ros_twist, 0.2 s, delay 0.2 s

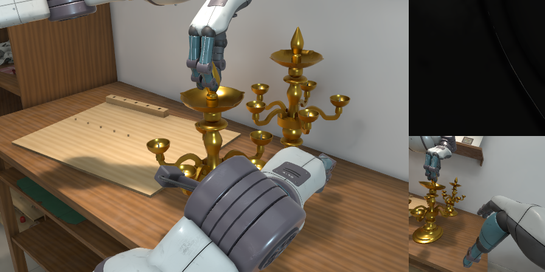R 602 -498 277, 29 43 -86, 88 23 41, 119, tips 21 -14 152, 30 130 154, 6 130 155. L 691 -169 369, -1 -3 -100, 82 57 -3, 22, tips 23 -36 153, 34 -78 154, 9 -80 155. Base. Camera 236 -939 664, 45 79 -42, 86 -50 -3

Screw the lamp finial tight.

right_twist: {linear: {x: 0.000, y: 0.000, z: 0.000}, angular: {x: 0.00, y: 0.00, z: 0.00}}
right_gripper: {position: 0.119}
right_thumb: {thumb_x: 0.000, thumb_y: 0.000, thumb_z: 0.000}
right_index: {index_x: 0.000, index_y: 0.000, index_z: 0.000}
right_middle: {middle_x: 0.000, middle_y: 0.000, middle_z: 0.000}
left_twist: {linear: {x: 0.000, y: 0.000, z: 0.000}, angular: {x: 0.00, y: 0.00, z: 0.00}}
left_gripper: {position: 0.008}
left_thumb: {thumb_x: 0.000, thumb_y: 0.000, thumb_z: 0.000}
left_index: {index_x: 0.000, index_y: 0.000, index_z: 0.000}
left_middle: {middle_x: 0.000, middle_y: 0.000, middle_z: 0.000}
cmd_vel: {linear: {x: 0.000, y: 0.000}, angular: {z: 0.00}}
